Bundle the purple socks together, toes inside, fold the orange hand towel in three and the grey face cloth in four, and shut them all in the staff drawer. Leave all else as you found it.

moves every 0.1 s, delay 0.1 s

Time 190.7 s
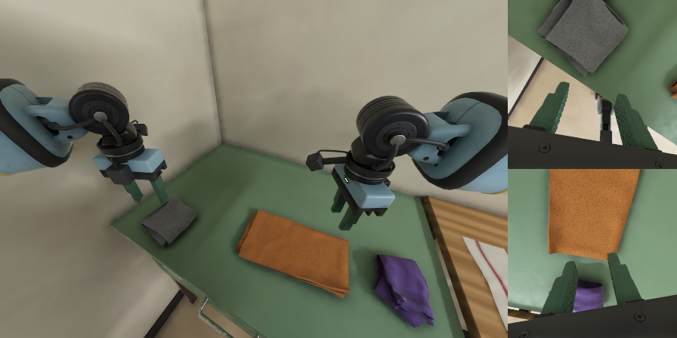C538 R550580310501600500501500600035e619535280 L438577323500600500600500492056e378532276 E500538

hold
hold
B497501497
B490503489
B478507478
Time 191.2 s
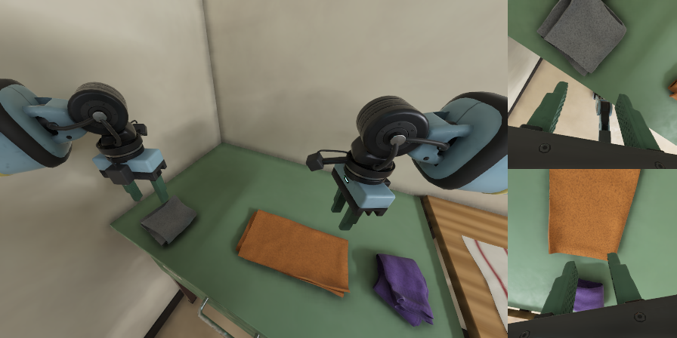C538 R550580310501600499501501600035e619535279 L438578323500600500600500492056e378532275 E500538

B467511467
B457515457
B449518449
B443520442
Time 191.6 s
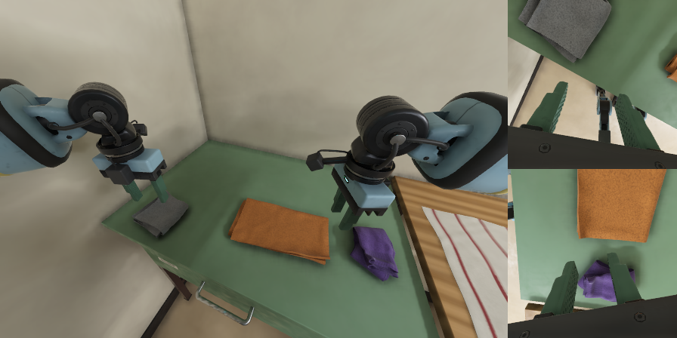C538 R550580310501600499501501600035e619535279 L438577323500600500600500492056e378532276 E500538

B441522439
B439523438
B439523438
B444521442
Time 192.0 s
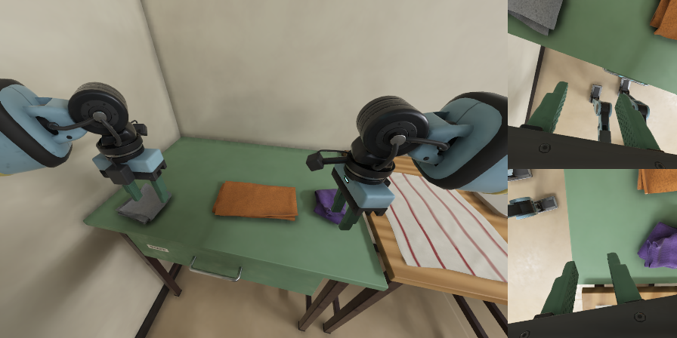C538 R550580310501600500501500600035e619535280 L438577323500600500600500492056e378532276 E500538

B449518447
B456515454
B465512464
B475509474
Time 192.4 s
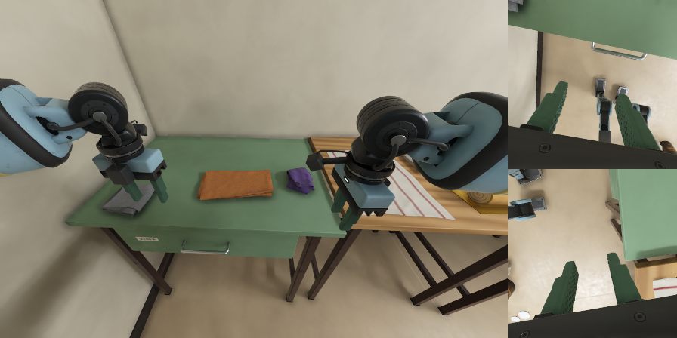C538 R550580310501600500501500600035e619535280 L438577324500600500600500492056e378532277 E500538

B486505486
hold
hold
hold
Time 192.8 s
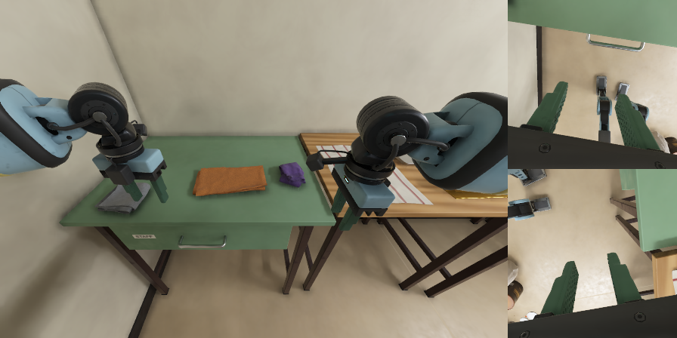C538 R550580310501600500501500600035e619535280 L438577323500600500600500492056e378532276 E500538

hold
hold
hold
hold
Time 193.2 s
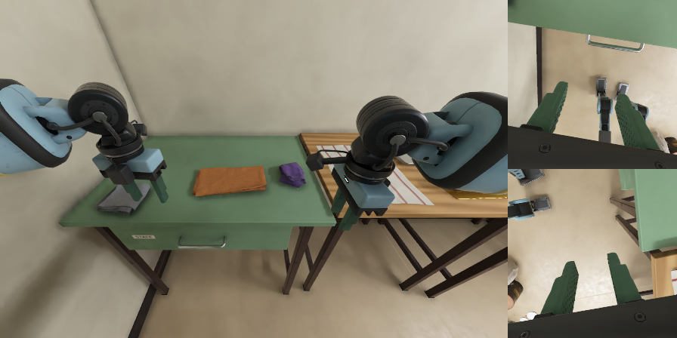C538 R550580310501600500501500600035e619535280 L438577323500600500600500492056e378532276 E500538

R490506501502500501500
R479512501504499502500
R466519501506499503500
R458523501508499503500
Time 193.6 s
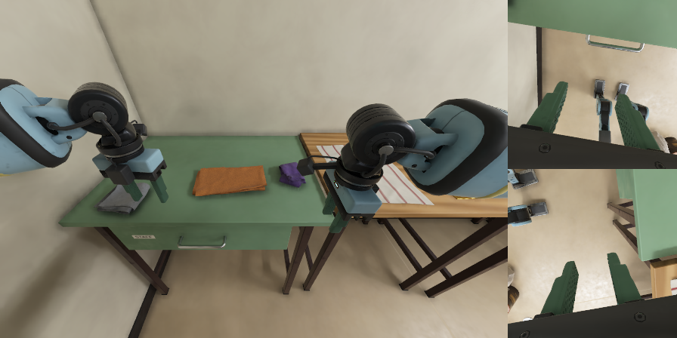C538 R541585310498600505500495600035e615537284 L438577323500600500600500492056e378532276 E500538

R454526501509499504500
R454526502509499504500e469510520
R454526502509499504500e467510519
R454526502509499504500
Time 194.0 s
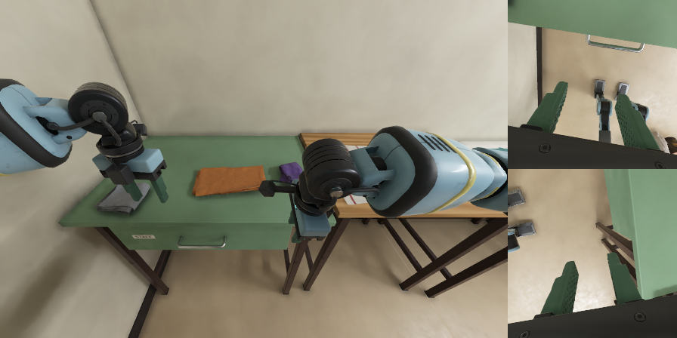C538 R521596311493598518499482598035e601542293 L438577323500600500600500492056e378532276 E500538

R454526502509499504500
R453526502509499504500
R453526502509499505500
R454525502509498505500
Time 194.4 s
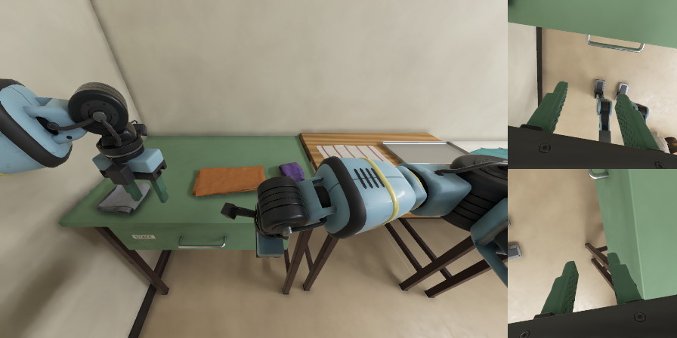C538 R501608312487594531499469595035e584550299 L438577323500600500600500492056e378532276 E500538

R454525502509498504500
R454526502509499504500e457517504
R454526503509499504500
R456525504509499504500
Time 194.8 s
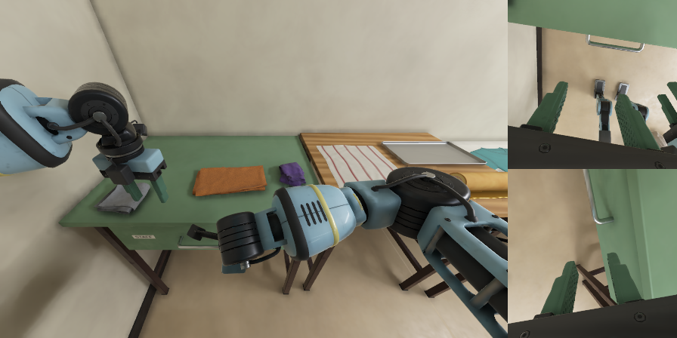C538 R481619313481589542499457590035e566558301 L438577323500600500600500492056e378532276 E500538

R462527507508499504500
R471528511507500503500
R479530516506500502500
R486530519504499502500
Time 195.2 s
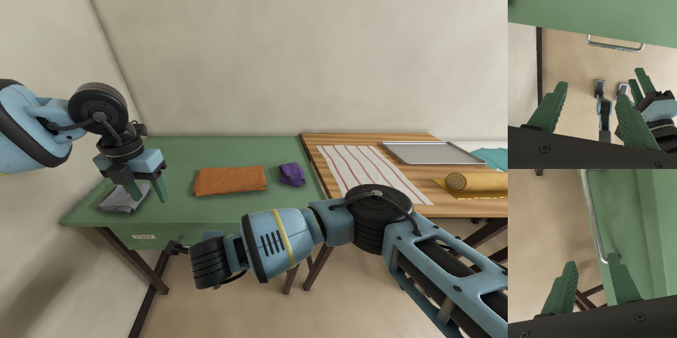C538 R467631318477583551500448585035e554567299 L438577323500600500600500492056e378532276 E500538

R493524517
R496516512502500501500
R498508507
hold
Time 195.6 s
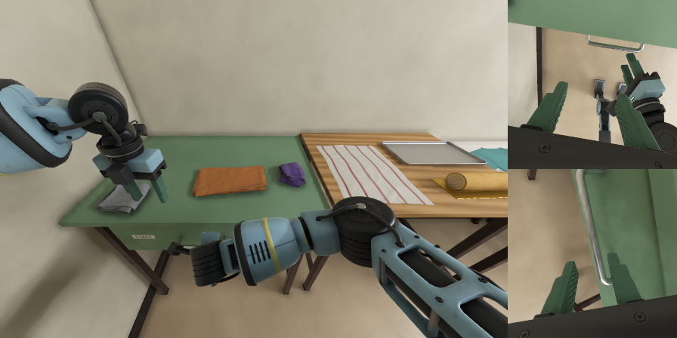C538 R465639323476581553500446584035e551571297 L438577323500600500600500492056e378532276 E500538

R501500501
hold
hold
hold
R498504505500500500497
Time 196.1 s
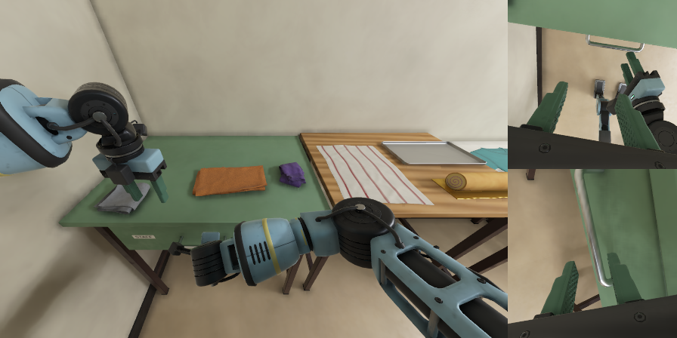C538 R465639323476581553500445584035e551571297 L438577323500600500600500492056e378532276 E500538

R496510510
R495515513
R494517514
R494517513
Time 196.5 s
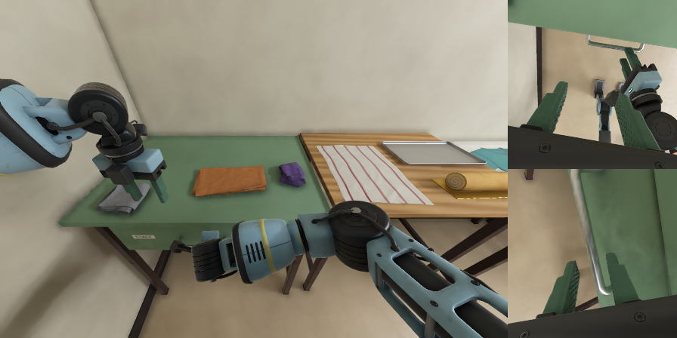C538 R463643327476581553500445584032e548574296 L438577323500600500600500492056e378532276 E500538

R495515510
R498509506
hold
hold
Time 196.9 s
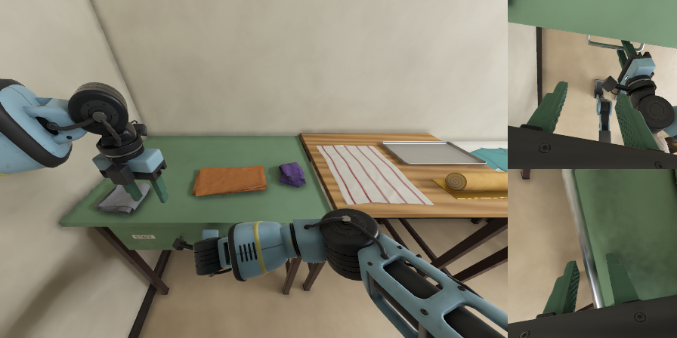C538 R461649331476581553500445584032e546576294 L438577323500600500600500492056e378532276 E500538

R500500500500500500468
hold
hold
hold
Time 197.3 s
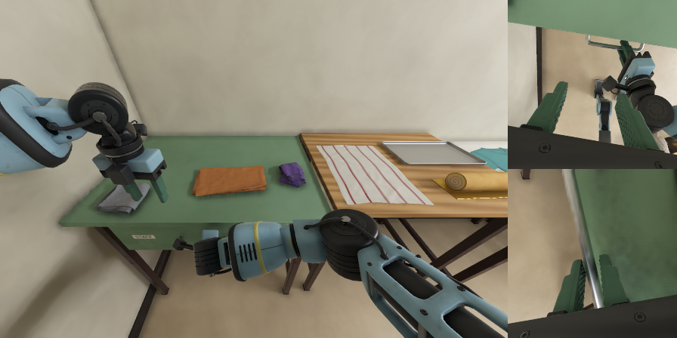C538 R461649331476581553500445584012e546576294 L438577323500600500600500492056e378532276 E500538

hold
hold
R500500495
R500500489
R500500479e501499501
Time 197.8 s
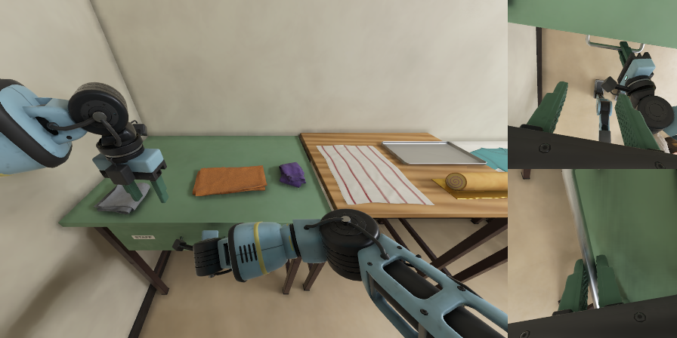C538 R462648329476581553499445584012e546576294 L438578323500600500600500492056e378532276 E500538

R500500470
R500500463
R501500459
R501500457
